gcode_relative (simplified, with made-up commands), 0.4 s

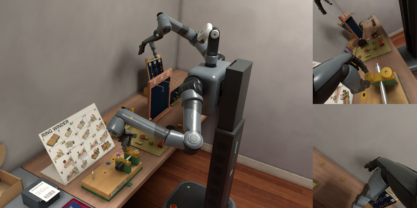R 501 -67 432, 0 0 -100, 100 0 0, 96, tips 17 -13 122, 29 106 123, 6 107 125, -18 107 121. L 274 485 125, 1 -2 -100, -36 93 -3, 8, tips 14 -29 123, 25 -63 124, 6 -44 64, -13 -42 57. Base. Camera -502 1527 1069, 44 -76 -47, -85 -52 4

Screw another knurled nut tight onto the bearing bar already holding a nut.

T2 G91 G1 X0.5 Y-0.5 Z0.7 A0.0 B0.0 C-4.7 S0.0
T2 M100 (ring) -0.1 -1.0 -1.1
M100 (base) 0.1 0.0 0.0
